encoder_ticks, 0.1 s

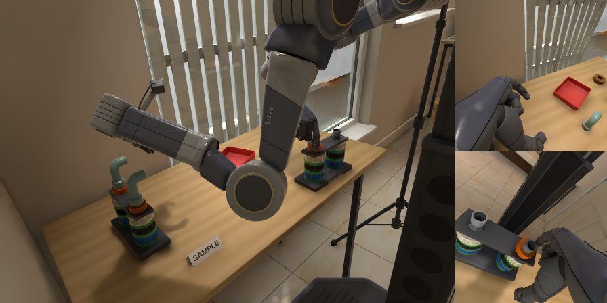R joints 19 66 -105 91 103 -80 -99, 264 -20 133, 0 0 -100, -98 18 0, 55, tips 15 0 124, 14 98 124, 7 43 74, -10 40 66, -21 39 60. L joints 85 31 -55 90 74 -90 -16, 422 321 202, -10 -59 -80, -99 17 0, 43, tips 15 -7 120, 15 -86 120, 6 -43 74, -10 -40 66, -21 -39 60. Torso joints 656. Base. Camera -208 634 534, 70 -54 -46, -65 -76 -9
2263,2804,854,3086,3221,1133,919,55,15,0,124,14,98,124,7,43,74,-10,40,66,-21,39,60,3015,2404,1427,3067,2894,1026,1867,43,15,-7,120,15,-86,120,6,-43,74,-10,-40,66,-21,-39,60,656,0,0,2048

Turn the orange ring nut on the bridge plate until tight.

2254,2807,872,3041,3230,1111,887,51,15,1,124,15,90,125,7,43,74,-10,40,65,-21,39,60,3014,2404,1426,3068,2894,1027,1869,43,15,-8,119,15,-86,120,6,-43,74,-10,-40,66,-21,-39,60,656,0,0,2048
